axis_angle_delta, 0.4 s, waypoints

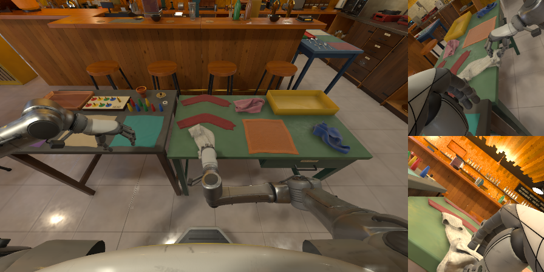R 517 -6 842, 56 1 -83, 83 3 56, 21, tips 16 32 135, 25 69 135, 7 69 135, -11 69 131. L 461 343 1000, 0 0 -100, -50 87 0, 69, tips 12 -8 134, 25 -94 135, 7 -93 135, -11 -94 131. Base. Head 0 50. Camera 131 2 1457, 64 0 -77, 0 -100 0

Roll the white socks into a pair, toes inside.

right position: -0.3 0.0 0.0; rotation: -0.06 -1.00 0.01 1.5; gripper: 2.8; thumb: 0.0 -0.4 -0.1; index: 0.0 0.3 0.0; middle: 0.0 0.4 0.0; ring: 0.0 0.4 0.0
left position: 0.0 0.0 0.0; gripper: 6.9; thumb: 0.0 0.0 0.0; index: 0.0 0.0 0.0; middle: 0.0 0.0 0.0; ring: 0.0 0.0 0.0
base: 0.0 0.0 0.0
